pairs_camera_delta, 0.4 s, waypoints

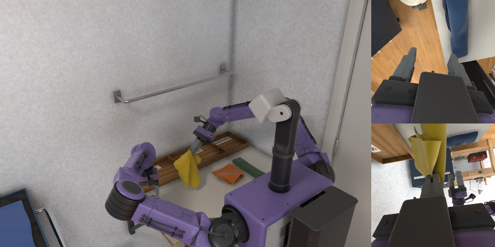R 31 132 1496, -59 80 -10, 60 35 -73, 2. L -154 301 1299, 3 89 45, 98 -11 14, 64. Base. Camera 1001, -3 -89 -45

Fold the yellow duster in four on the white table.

R: position x=+0 y=-1 z=+2 rotation rx=-0.2 ry=+0.9 rz=+0.7 grip=-2 | L: position x=+0 y=+0 z=+0
